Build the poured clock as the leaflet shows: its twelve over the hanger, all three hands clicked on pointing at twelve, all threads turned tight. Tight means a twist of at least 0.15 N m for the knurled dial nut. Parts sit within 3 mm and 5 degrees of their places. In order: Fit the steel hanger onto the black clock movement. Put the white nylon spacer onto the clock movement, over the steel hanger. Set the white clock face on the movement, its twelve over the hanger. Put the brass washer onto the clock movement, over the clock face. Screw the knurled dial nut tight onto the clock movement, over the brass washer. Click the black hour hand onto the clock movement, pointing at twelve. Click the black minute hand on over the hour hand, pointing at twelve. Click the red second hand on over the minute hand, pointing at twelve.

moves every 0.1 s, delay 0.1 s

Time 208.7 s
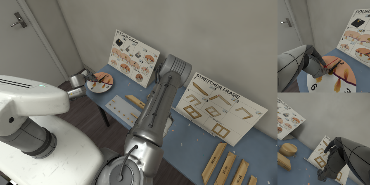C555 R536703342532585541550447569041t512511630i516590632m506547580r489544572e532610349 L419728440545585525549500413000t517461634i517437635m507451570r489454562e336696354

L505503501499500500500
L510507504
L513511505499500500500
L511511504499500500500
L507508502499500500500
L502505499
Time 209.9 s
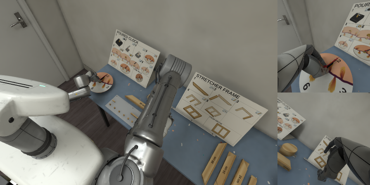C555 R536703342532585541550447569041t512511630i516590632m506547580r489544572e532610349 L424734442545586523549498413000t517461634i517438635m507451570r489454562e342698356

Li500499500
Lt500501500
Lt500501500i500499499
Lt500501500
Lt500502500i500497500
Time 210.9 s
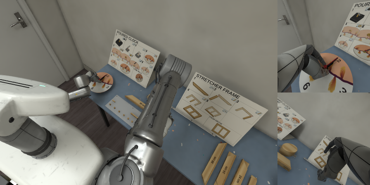C555 R536703342533585541550447569041t512511630i516590632m506547580r489544572e532610349 L424734442545586523549498413006t516465634i517433635m507452571r489456564e342698355

L501498499499500502500
L502497499497500506500m500500502r500500503
L503496500496500510500m500500502
L503495501494500514500m500500502r500500501
L503495501493500516500m500500502e518492529
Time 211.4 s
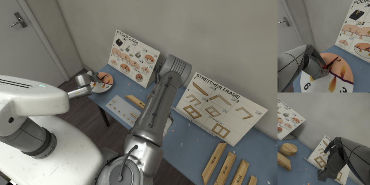C555 R536703342533585541550447569041t512511630i516590632m506547580r489544572e532610349 L424734442539590520549499413006t516465634i517433635m507453576r489456571e344698359

L503496500492500516500m500500502e520491529
L503496501492500516500m500500502e522492527
L504495501493500516500m500500502e525492525
L504495500493500515500
L503496500494500513500
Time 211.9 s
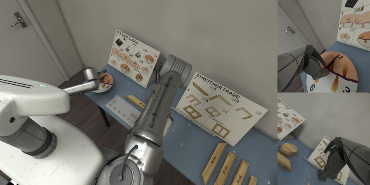C555 R536703342533585541550447569041t512511630i516590632m506547580r489544572e532610349 L424733443512599508549501413006t516465634i517433635m507453579r489456571e353694372

L502497500496500509500
L501498499498500505500
hold
hold
hold
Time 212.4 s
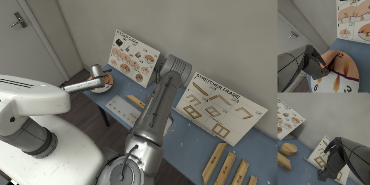C555 R536703342532585541550447569041t512511630i516590632m506547580r489544572e532610349 L424732443498600502549503413006t516465634i517433635m507453580r489456571e359692377

L500497499t500496500i500503500
L499496500t501495500i501504500
Lt501495500i501504500
Lt500499500i500504500
Li500504500
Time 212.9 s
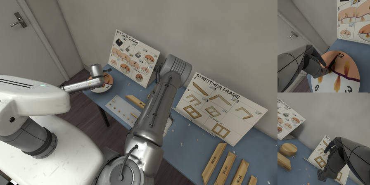C555 R536703342532585541550447569041t512511630i516590632m506547580r489544572e532610349 L424731443499600502549503413000t516462635i518437635m507453580r489456571e359692377

Li500505500
Lt501493498i501504498
Lt502483495i502512495m500500498r500500497
Lt502477492i503517492m500500496
Lt501485495i502511496r500500497
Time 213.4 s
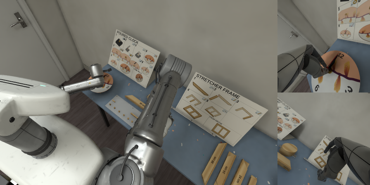C555 R536703342532585541550447569041t512511630i516590632m506547580r489544572e532610349 L424731443499600502549503413000t517460634i518442634m507453578r489456570e359692377

Lt500493498i500503499m500500497r500500497
Lt500494497i501505498m500500497r500500497
Lt499502501i499496502m499500505r500500504
L500502499t500499501i500499502
Li500500502
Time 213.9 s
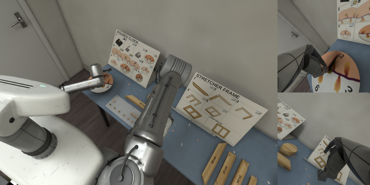C555 R536703342532585541550447569041t512511630i516590632m506547580r489544572e532610349 L424731443499600502549503413000t517457634i518443635m507453577r489457569e359692377

L500503498t500497500i500503500
Lt501492498i501508497m500500499r500500499
Lt502483494i503517493m501500497r500500497
Lt503476490i505524489m501500496
Lt502477490r500500497
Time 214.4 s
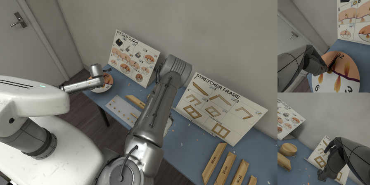C555 R536703342532585541550447569041t512511630i516590632m506547580r489544572e532610349 L424730443499600503549503413000t518455634i518444635m507453578r489456569e359692377

Lt502477490m500500497r500500497
Lt502478491i504522490m500500497r500500497
Lt502478491m500500497r500500497
Lt502478490m500500497r500499497
L500504499500502500500t502478490m500500497r500499497
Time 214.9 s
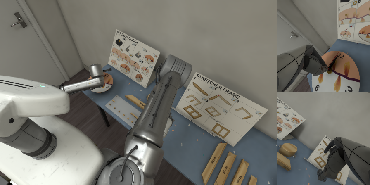C555 R536703342532585541550447569041t512511630i516590632m506547580r489544572e532610349 L424730443499600503549503413000t518455634i518444636m507453573r489456564e359692377

L500504499500504500500t503478490m500500497r500499497
Lt502478490m500500497
Lt503478491m500499497r500499498
L500504499499501500500t503478491
Lt503478491m500499499r500498499
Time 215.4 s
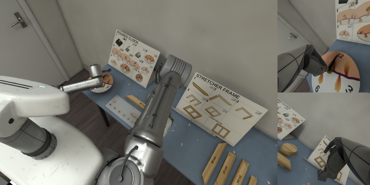C555 R536703342532585541550447569041t512511630i516590632m506547580r489544572e532610349 L424730443499600503546503411000t518455634i519444636m507452569r489455561e358691377

Lt503478491
Lt503478491
L500504498500497500500t503477490
L500504498500495500500t503477490
Lt503478491
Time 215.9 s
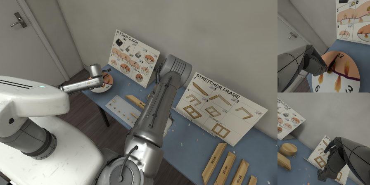C555 R536703342532585541550447569041t512511630i516590632m506547580r489544572e532610349 L424730443499600502547503412000t518455634i519445636m507452568r489453560e358692377

Lt503478491
Lt503478490
Lt503478490
Lt503478491
L500506499t503478491
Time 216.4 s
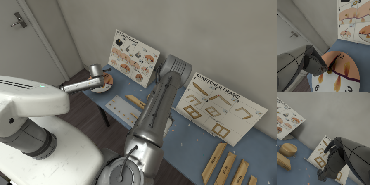C555 R536703342532585541550447569041t512511630i516590632m506547580r489544572e532610349 L424730443499600503549503413000t518455634i519445636m507452568r489453560e359692377

L500508499t503478491
L500509498t503477491
Lt503477491
L500509499t503478490
L500510499t503478490i504523489
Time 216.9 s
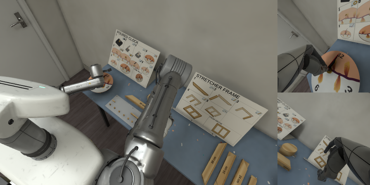C555 R536703342532585541550447569041t512511630i516590632m506547580r489544572e532610349 L424731443499600503549503413000t518455634i519445636m507452568r489453560e359692377

Lt503478490
Lt502478491
Lt502477491
Lt502477491
L500500500500500500500t502478491i504522490
L500503499t501486494i502514494m500500502r500502503
L500506499t499501498i500497499m500502507r500502505
L499503497499500500500t498511500i498486501m500501508r500504508
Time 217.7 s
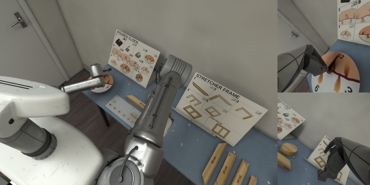C555 R537703342532585541550447569041t512511630i516590632m506547580r489544572e532610349 L424731443499600503549503413000t518456634i518445635m507452568r489453561e360692377

L500500497t498513501i498486501m500500507r500503508
L500496498t497514502i498488501m500499504r500501506
L500491499i500496500
Lt500501500m499500502
hold
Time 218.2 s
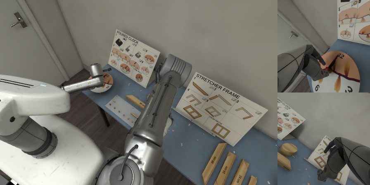C555 R536703342532585541550447569041t512511630i516590632m506547580r489544572e532610349 L424730443499600502549502413012t515470635i516431636m507452578r489457571e359692377

L501498498
Lt500499500m500500501
L501498499t500501500i499499500
L500492499t499504500i499496500
L499482498t499507500i500492500
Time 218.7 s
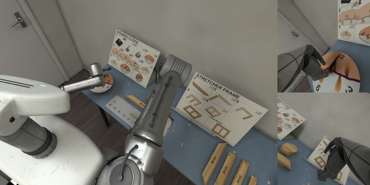C555 R536703342532585541550447569041t512511630i516590632m506547580r489544572e532610349 L424729443499600502549502413012t515469634i516430636m507452580r489457571e360692377

L494470496501501498500t499509500i500490500
L488464494503501495500t498510500i500489500e482490501
L477467489505502490500t498511500i499489500
L468474486506504487500t498511499i500489499
L462478483507505484500t498510499i500490499
